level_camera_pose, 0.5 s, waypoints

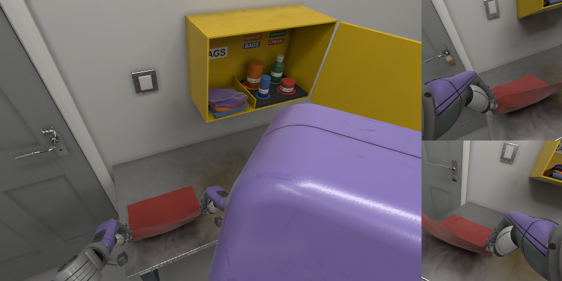R -8 700 376, -37 93 -1, -37 -14 92, 0, tips 14 40 124, 22 50 126, 6 49 125, -13 47 122. L -240 698 281, 26 93 25, 38 14 -92, 0, tips 17 -45 124, 22 -56 127, 4 -47 125, -13 -47 121. Base. Camera 824, 1 70 71, 100 -2 0
R498675344463593499463486592000t500500500i500500500m500500500r500500500 L440674320526593525538514408000t500500500i500500500m500500500r500500500 B500500500

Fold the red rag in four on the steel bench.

R498675345t506539477i496474486m499488493r500501500 L440674321t504461476i497528486m501512493
